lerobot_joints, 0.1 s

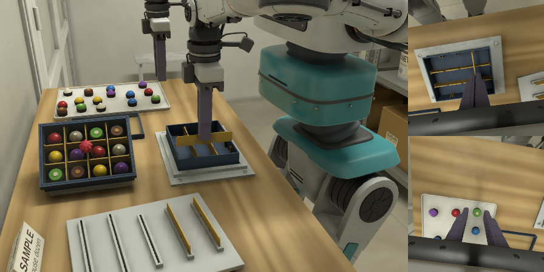R joints 108 82 -105 131 94 -91 57, 323 -334 87, 0 0 -100, 14 99 0, 37. L joints 107 21 -107 118 -80 73 -96, 339 45 71, 0 0 -100, 15 99 0, 1. Torso joints 364. Base. Camera 647 807 475, -33 -83 -45, -93 37 0
{"right_j1.pos": 107.5, "right_j2.pos": 82.0, "right_j3.pos": -104.7, "right_j4.pos": 131.0, "right_j5.pos": 93.6, "right_j6.pos": -90.6, "right_j7.pos": 56.9, "right_grip.pos": 29, "left_j1.pos": 107.4, "left_j2.pos": 21.1, "left_j3.pos": -106.8, "left_j4.pos": 118.0, "left_j5.pos": -80.1, "left_j6.pos": 73.4, "left_j7.pos": -95.9, "left_grip.pos": 1, "t1.pos": 364.3, "forward.pos": 0.0, "left.pos": 0.0, "turn_left.pos": 0.0}

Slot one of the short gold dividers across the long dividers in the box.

{"right_j1.pos": 107.5, "right_j2.pos": 82.0, "right_j3.pos": -104.7, "right_j4.pos": 131.0, "right_j5.pos": 93.6, "right_j6.pos": -90.6, "right_j7.pos": 56.9, "right_grip.pos": 29, "left_j1.pos": 107.1, "left_j2.pos": 21.0, "left_j3.pos": -107.1, "left_j4.pos": 117.8, "left_j5.pos": -80.5, "left_j6.pos": 73.2, "left_j7.pos": -95.8, "left_grip.pos": 0, "t1.pos": 364.3, "forward.pos": -0.2, "left.pos": 0.0, "turn_left.pos": 0.0}
